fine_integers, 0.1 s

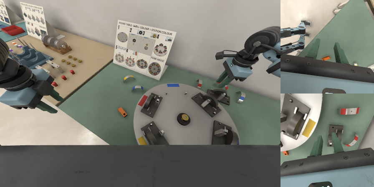R 505 -410 957, 0 -1 -100, 98 -22 0, 27. L 353 313 1008, 1 0 -100, 100 4 1, 40. Base. Head 0 54. Camera 182 0 1313, 59 0 -81, 0 -100 0
50463,-41039,95728,24445,19635,-114,2677,35343,31320,100823,21753,22655,119,4027,0,0,0,-17,9436

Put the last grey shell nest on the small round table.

51357,-45642,94028,25915,17660,-121,2677,35339,31320,100840,21756,22657,122,4027,-9,4,-1,-14,9437
